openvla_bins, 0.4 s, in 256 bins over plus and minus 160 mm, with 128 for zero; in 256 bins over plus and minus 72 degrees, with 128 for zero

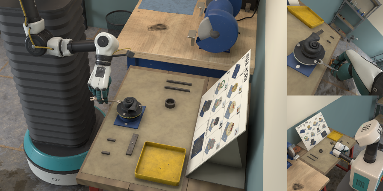R -151 16 1452, 1 77 63, -23 62 -75, 3, tips 15 35 124, 23 53 126, 6 55 125, -10 43 56, -22 42 51. Base. Camera 1010, 0 -76 -65

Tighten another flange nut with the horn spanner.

139 147 105 128 83 89 0 128 128 128 128 128 128 128 128 128 128 128 128 128 128 128 128 128 128
